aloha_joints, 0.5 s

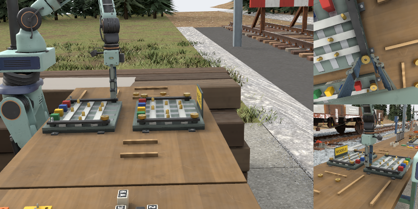R joints -17 52 -54 117 63 45 104, 414 -189 67, 0 -1 -100, 0 100 -1, 37. Torso joints 440. Base. Camera 574 -1971 439, 1 97 -24, 100 -2 -2
[-0.301, 0.914, -0.942, 2.047, 1.094, 0.794, 1.811, 0.27, 0.440, 0.000, 0.000, 0.000]

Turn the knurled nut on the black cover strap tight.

[-0.198, 0.831, -0.798, 2.041, 0.962, 0.688, 1.152, 0.27, 0.440, 0.000, 0.000, 0.000]
